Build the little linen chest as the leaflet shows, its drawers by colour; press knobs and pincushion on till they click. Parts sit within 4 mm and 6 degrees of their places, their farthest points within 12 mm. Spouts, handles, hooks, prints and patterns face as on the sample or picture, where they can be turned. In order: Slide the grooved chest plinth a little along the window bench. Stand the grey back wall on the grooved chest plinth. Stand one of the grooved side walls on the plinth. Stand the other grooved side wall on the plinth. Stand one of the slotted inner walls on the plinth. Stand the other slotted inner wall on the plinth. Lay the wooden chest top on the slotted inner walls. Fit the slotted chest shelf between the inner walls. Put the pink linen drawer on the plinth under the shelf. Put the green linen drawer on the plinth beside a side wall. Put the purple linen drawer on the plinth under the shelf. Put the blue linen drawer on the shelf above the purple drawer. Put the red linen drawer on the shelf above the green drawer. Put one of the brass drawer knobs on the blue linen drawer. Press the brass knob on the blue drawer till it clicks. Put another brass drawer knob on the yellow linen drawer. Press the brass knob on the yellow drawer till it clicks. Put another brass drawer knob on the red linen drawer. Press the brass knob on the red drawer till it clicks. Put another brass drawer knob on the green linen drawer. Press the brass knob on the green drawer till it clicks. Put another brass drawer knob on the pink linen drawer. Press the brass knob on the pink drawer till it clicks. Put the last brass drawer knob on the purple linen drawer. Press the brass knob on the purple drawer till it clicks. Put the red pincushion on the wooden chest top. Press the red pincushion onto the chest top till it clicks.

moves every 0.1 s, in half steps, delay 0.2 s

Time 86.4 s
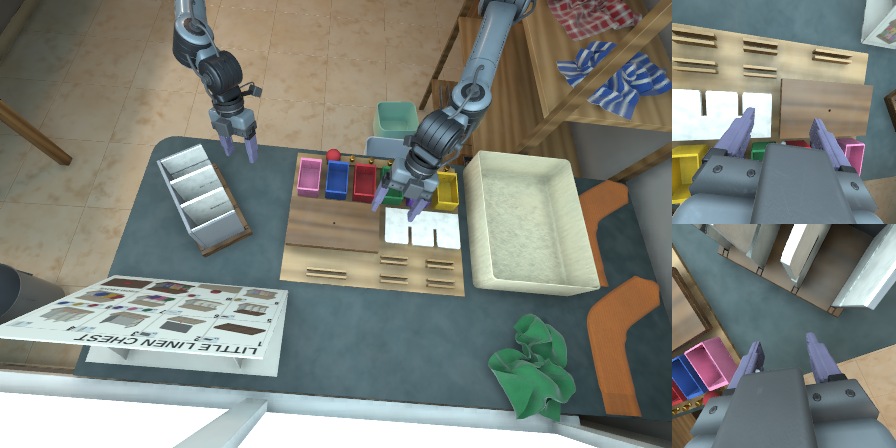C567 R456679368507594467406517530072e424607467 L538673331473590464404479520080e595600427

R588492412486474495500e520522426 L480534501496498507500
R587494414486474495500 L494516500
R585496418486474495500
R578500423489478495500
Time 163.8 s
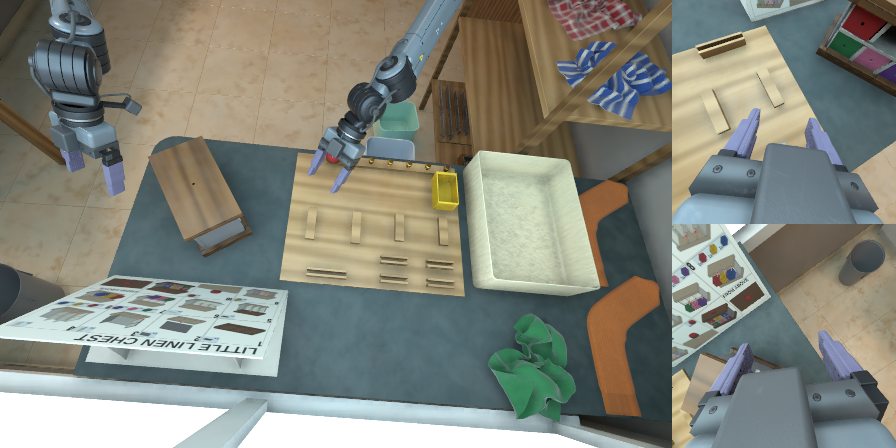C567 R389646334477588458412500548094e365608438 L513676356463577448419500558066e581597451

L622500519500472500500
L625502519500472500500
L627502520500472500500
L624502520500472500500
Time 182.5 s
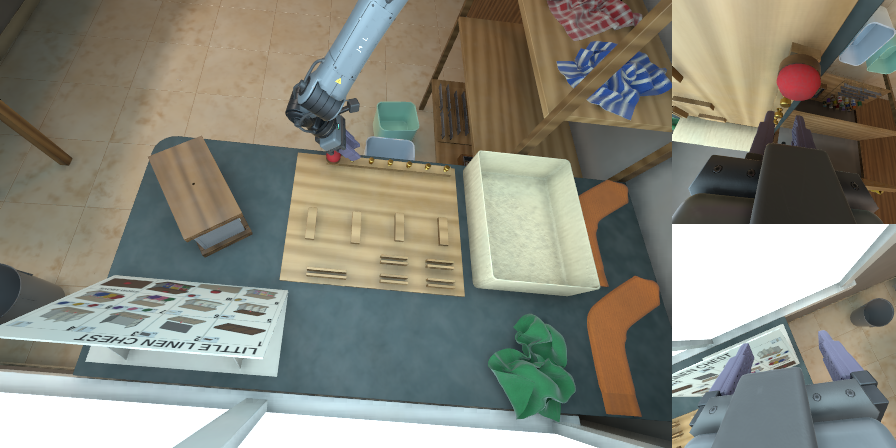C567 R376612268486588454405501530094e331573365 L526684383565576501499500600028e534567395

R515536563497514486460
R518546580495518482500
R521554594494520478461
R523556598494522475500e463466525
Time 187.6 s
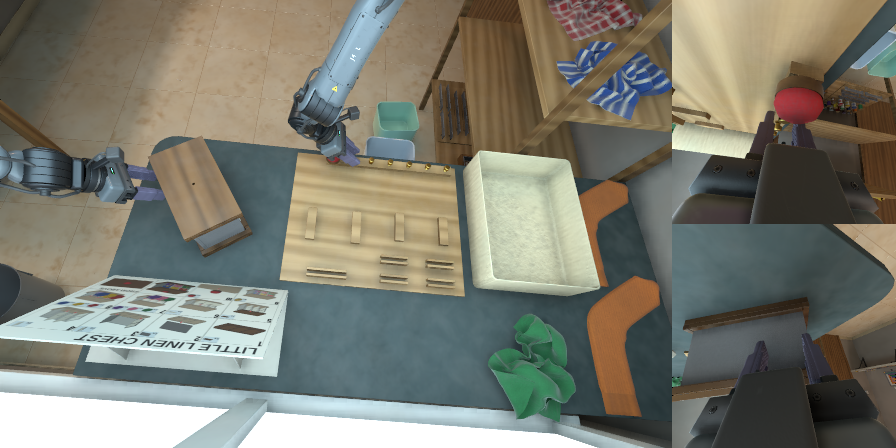C567 R404677348553579531449500586050e330573368 L527690383564577500499501600015e530569393

hold
L500498500
R504498501 L500484500
R507498504501500501500 L497468500501500501500
R510498507 L486452500502496510500
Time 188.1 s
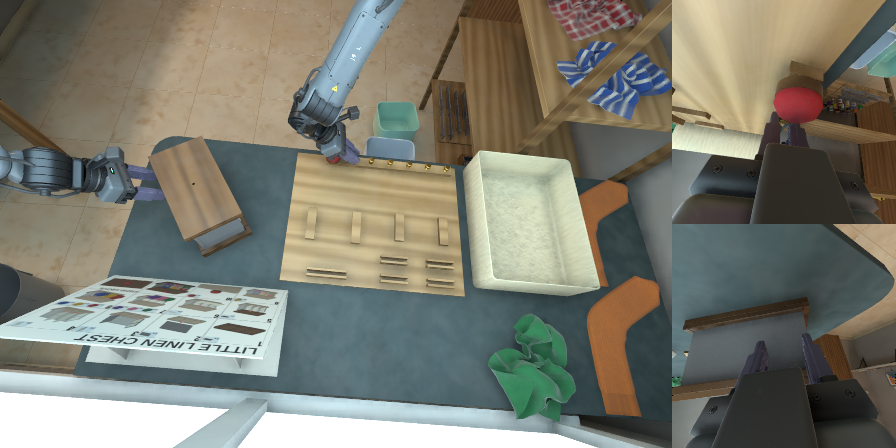C567 R404677348553579531449500586050e330573368 L527689383564577500499501600014e531568393

R509498505 L469442498499492521500
L445450495497488535500
L421466494496484545500
L406480494494484553500e533470515
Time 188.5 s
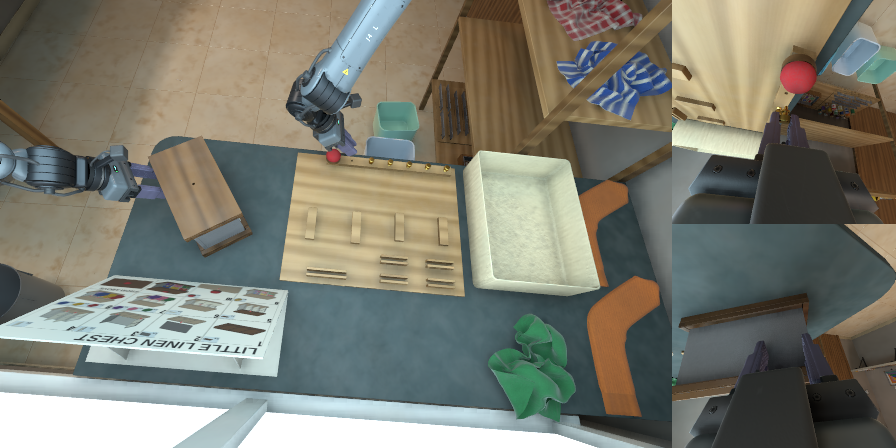C567 R406676349553579532449499586050e331573369 L520678383551586503493501600014e542561399

L401488494493482554500e527472509
L398494492492482555500
L394498490489482556500
L395500492486482556500
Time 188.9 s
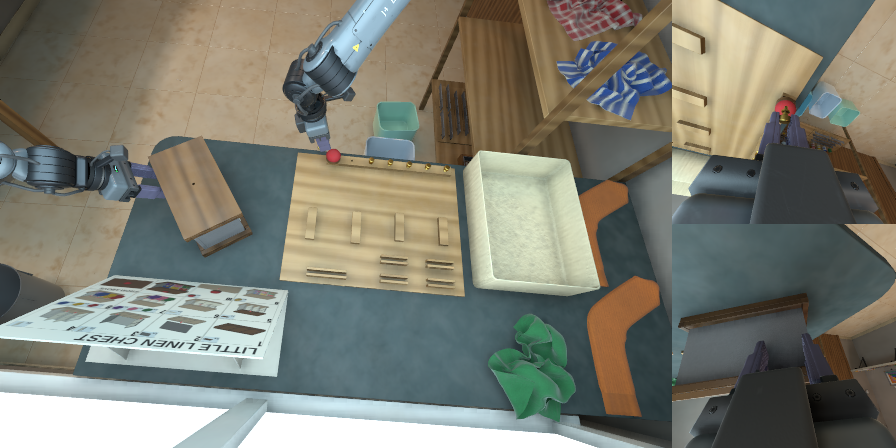C567 R406676349553579532449499586050e331573369 L498675381513599502480500598014e548556402

L398500489485482554500
L398500486482482554500
L396500485480482553500
R500500500 L399500485479482552500e475526521
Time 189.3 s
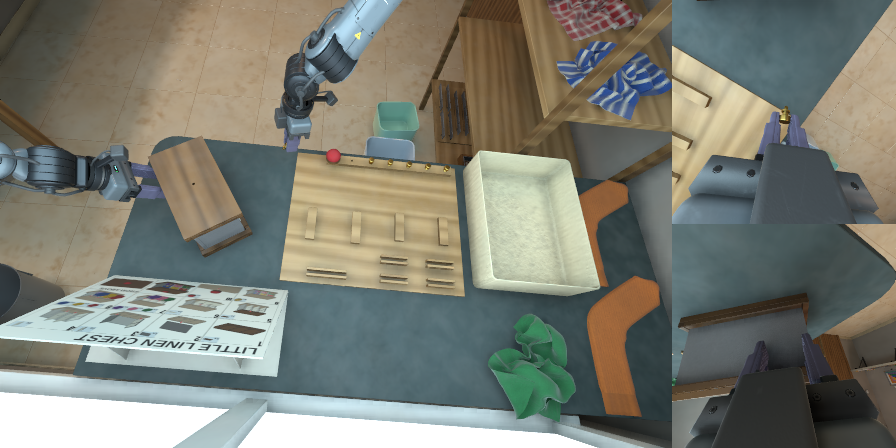C567 R406676349553579532449499586050e331573369 L473674378469594488465500594014e548556408

L400500483476482552500e467534518
L403500480476482549500
L405498479477484545500
L420500477483488530500
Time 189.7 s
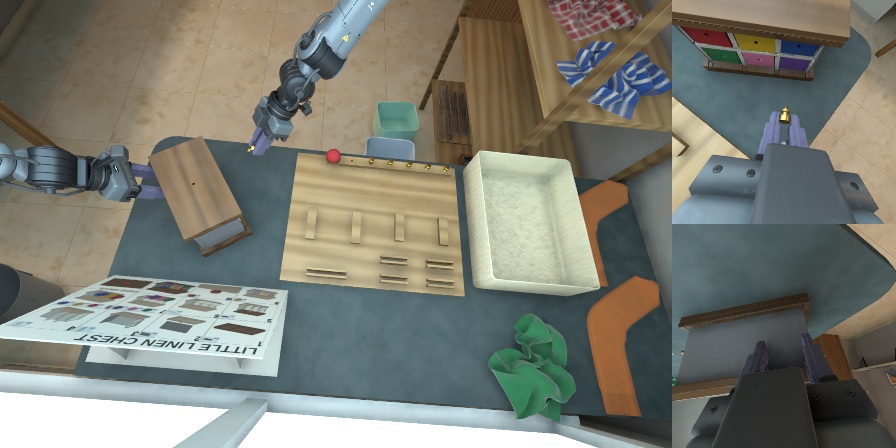C567 R406676349553579532449499586050e331573369 L451674374440573468453500588014e540564412

L440504476492494514500
L460506481497498506500
L476506485
L487504493
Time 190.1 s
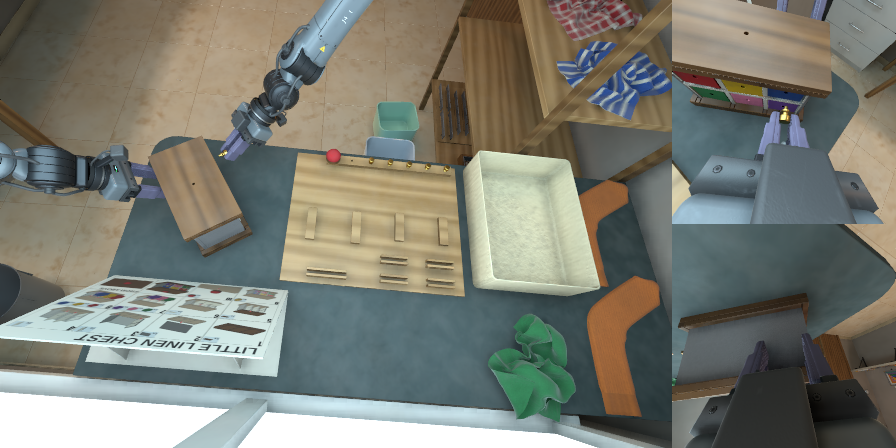C567 R406676349553579532449499586050e331573369 L440675369434564461449500586014e531571413

L494502497
hold
hold
hold
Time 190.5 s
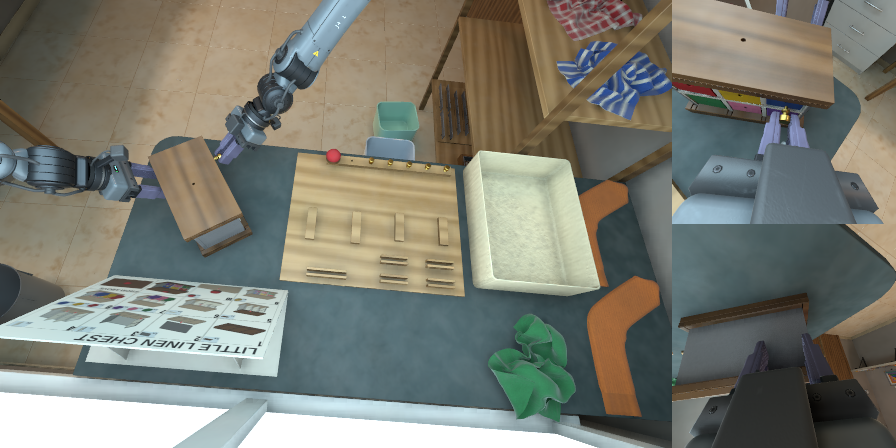C567 R406676349553579532449499586050e331573369 L438675368434564461449500586014e529572412

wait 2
L496506499
L494510497
L493508496
L494506497
L494504497
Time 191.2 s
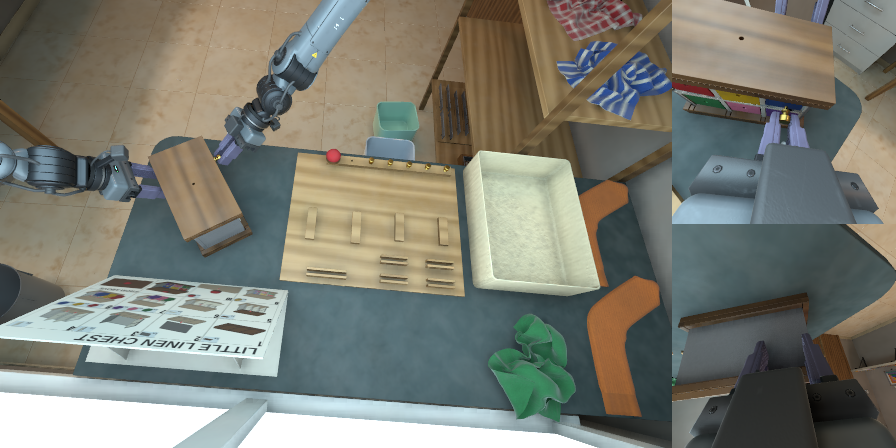C567 R406676349553579532449499586050e331573369 L437677368434564461449500586014e527573411

L493500496
L493500496
L493500496
L493500496
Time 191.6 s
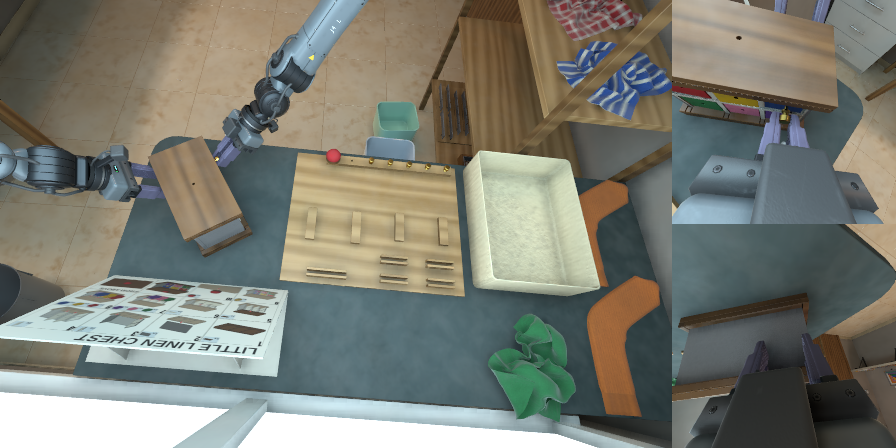C567 R406676349553579532449499586050e331573369 L435677367434564461449500586014e526573411

L490500493
L488500492
L490498493500500500500
L490498493
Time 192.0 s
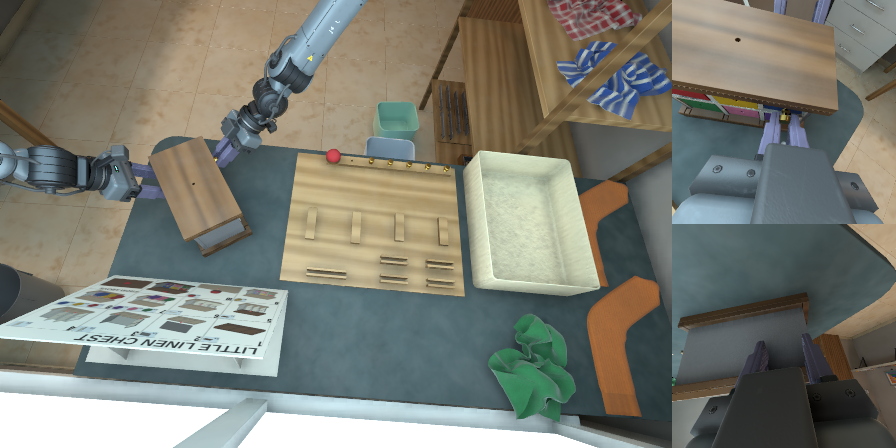C567 R406676349553579532449499586050e331573369 L435677367434564461449500586014e526574411

hold
hold
L488498492
L486498489497500503500
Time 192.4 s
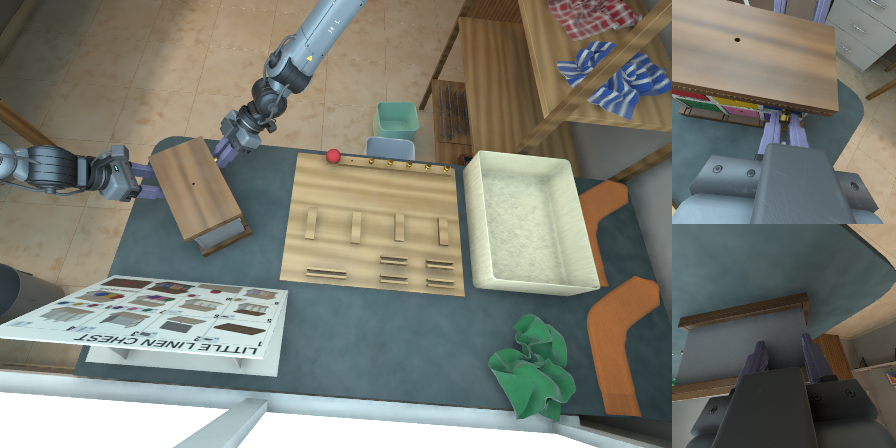C567 R406676349553579532449499586050e331573369 L435677367434565461449500586014e526574411

L485496486
L485496486497500503500
L485496486
hold
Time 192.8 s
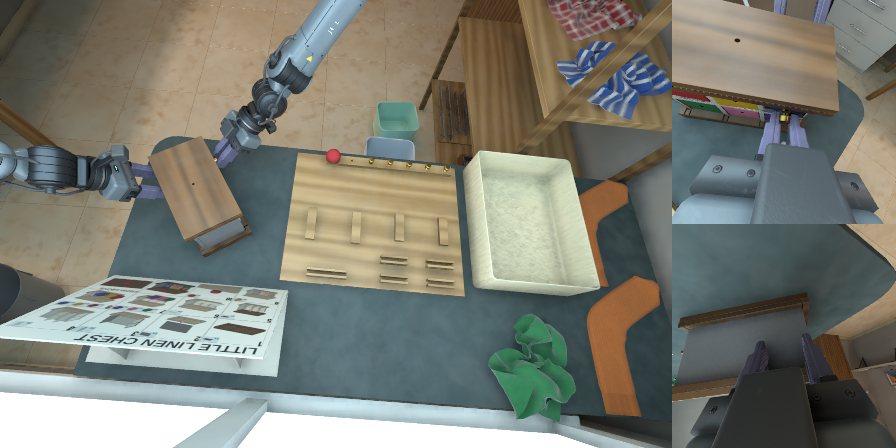C567 R406676349552579532449499586050e331573369 L435677366434564461449500586014e526574410

L486496489
hold
L487496490
L494498495499500501500
L499500499500500500500
L500500500
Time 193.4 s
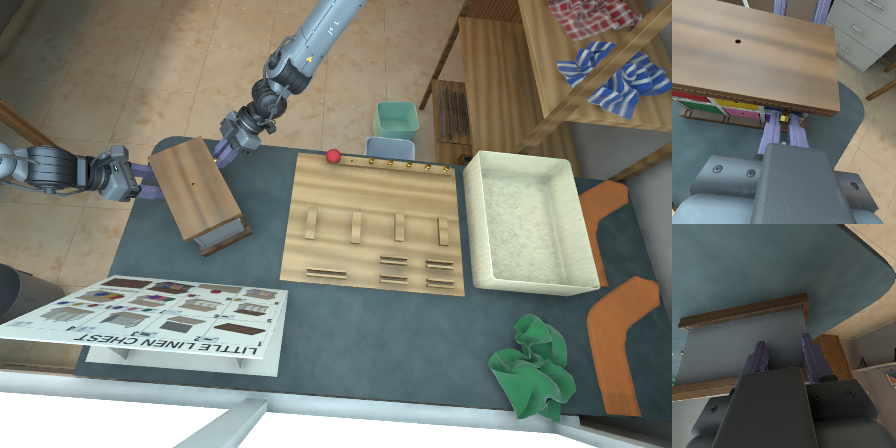C567 R406676349552579532449499586050e331573369 L435677366434564461449500586014e526574410

hold
hold
L499500499500500500514
hold
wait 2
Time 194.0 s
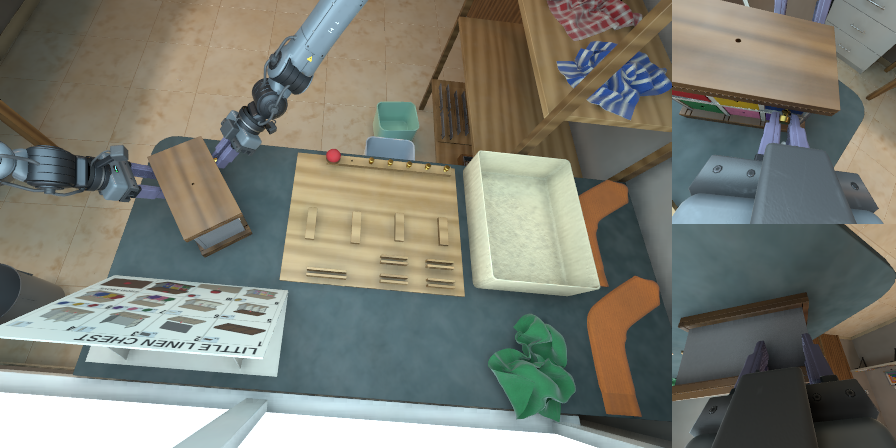C567 R406676349552579532449499586050e331573369 L435677366434564461449500586014e526574411

hold
hold
L504500504
L513498510e511494500
